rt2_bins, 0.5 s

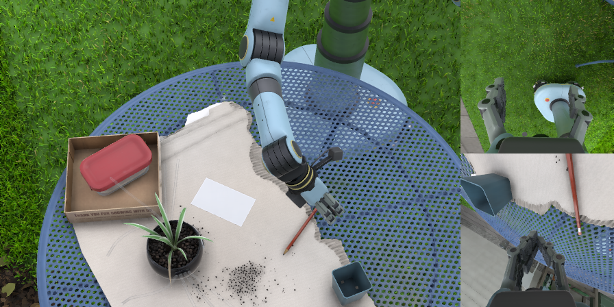R 645 -378 823, 36 45 -82, -87 -14 -46, 0. L 500 241 713, 0 0 -100, 0 -100 0, 104. Camera 1200 -826 2207, -49 18 -85, 36 93 -1

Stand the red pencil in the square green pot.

0 116 125 121 95 149 148 216 128 128 128 128 128 128 0
